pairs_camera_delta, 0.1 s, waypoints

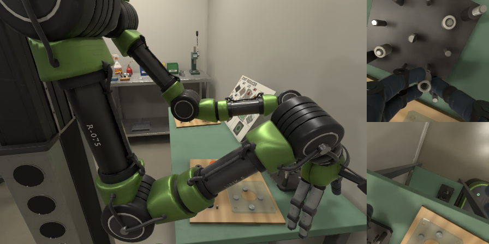R 289 182 416, 20 89 40, -84 37 -40, 126, tips 0 -75 146, 12 74 147, -12 74 147. L 376 165 687, 2 89 45, 36 42 -84, 6, tips 0 11 145, 12 -11 146, -12 -13 146. Base. Camera 515, -3 -91 -41

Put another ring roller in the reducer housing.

R: position x=+0 y=+0 z=+0 rotation rx=-0.2 ry=-0.8 rz=-0.1 thumb thumb_x=+0 thumb_y=+0 thumb_z=+0 index index_x=+0 index_y=+0 index_z=+0 middle middle_x=+0 middle_y=+0 middle_z=+0 | L: position x=+3 y=+1 z=+1 rotation rx=-1.0 ry=+0.2 rz=-0.3 grip=-6 thumb thumb_x=+0 thumb_y=-4 thumb_z=-1 index index_x=+0 index_y=+5 index_z=-2 middle middle_x=+0 middle_y=+4 middle_z=-2 | base forward=+0 left=+0 turn_left=+0.0
